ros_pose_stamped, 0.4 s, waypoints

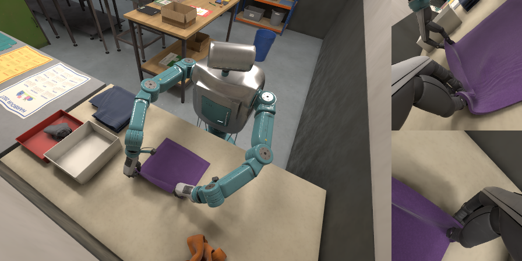R 714 -120 831, -27 0 -96, 96 0 -27, 0, tips 15 42 123, 20 56 125, 4 54 125. L 686 124 831, 3 -13 -99, -24 96 -13, 0, tips 18 -42 123, 23 -57 125, 5 -52 122. Base. Camera 923 282 1684, -55 -29 -79, -54 84 7
right_pose: {position: {x: 0.7141, y: -0.1202, z: 0.8306}, orientation: {x: -0.701, y: -0.700, z: 0.098, w: 0.097}}
right_gripper: {position: 0.0000}
right_thumb: {thumb_x: 0.0151, thumb_y: 0.0416, thumb_z: 0.1231}
right_index: {index_x: 0.0198, index_y: 0.0559, index_z: 0.1249}
right_middle: {middle_x: 0.0040, middle_y: 0.0535, middle_z: 0.1247}
left_pose: {position: {x: 0.6859, y: 0.1241, z: 0.8311}, orientation: {x: -0.123, y: 0.990, z: -0.067, w: 0.007}}
left_gripper: {position: 0.0000}
left_thumb: {thumb_x: 0.0178, thumb_y: -0.0423, thumb_z: 0.1227}
left_index: {index_x: 0.0227, index_y: -0.0565, index_z: 0.1248}
left_middle: {middle_x: 0.0045, middle_y: -0.0519, middle_z: 0.1224}
base: {forward: 0.0000, left: 0.0000, turn_left: 0.000}

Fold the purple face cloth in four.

right_pose: {position: {x: 0.7117, y: -0.1203, z: 0.8418}, orientation: {x: -0.702, y: -0.701, z: 0.091, w: 0.089}}
right_thumb: {thumb_x: 0.0179, thumb_y: 0.0607, thumb_z: 0.1149}
right_index: {index_x: 0.0196, index_y: 0.0412, index_z: 0.1188}
right_middle: {middle_x: 0.0045, middle_y: 0.0481, middle_z: 0.1218}
left_pose: {position: {x: 0.6843, y: 0.1240, z: 0.8398}, orientation: {x: -0.109, y: 0.992, z: -0.067, w: 0.006}}
left_thumb: {thumb_x: 0.0175, thumb_y: -0.0600, thumb_z: 0.1147}
left_index: {index_x: 0.0198, index_y: -0.0426, index_z: 0.1194}
left_middle: {middle_x: 0.0047, middle_y: -0.0510, middle_z: 0.1221}
base: {forward: 0.0000, left: 0.0001, turn_left: 0.000}
